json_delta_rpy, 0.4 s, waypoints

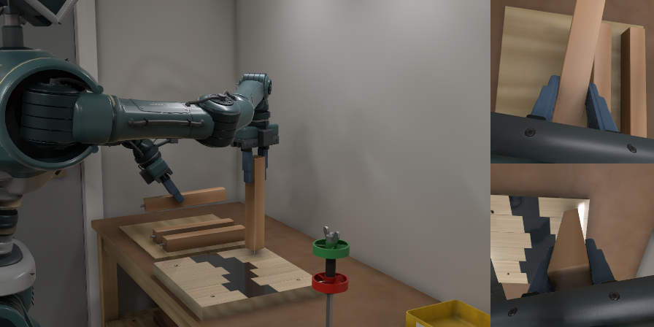R 554 38 214, 0 -1 -100, 96 28 -1, 34. L 473 335 107, 54 -12 -83, -14 -99 5, 34. Base. Camera -154 -1319 549, 44 88 -20, 89 -45 0

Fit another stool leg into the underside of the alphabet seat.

{"right": {"position": {"x": -0.5, "y": 0.2, "z": -2.1}, "rotation": {"roll": 0.5, "pitch": -0.5, "yaw": -46.2}, "grip": 0.00}, "left": {"position": {"x": -3.0, "y": -28.0, "z": 42.4}, "rotation": {"roll": -5.1, "pitch": -6.5, "yaw": -13.6}, "grip": 0.00}, "base": {"forward": -0.1, "left": 0.0, "turn_left": 0.0}}
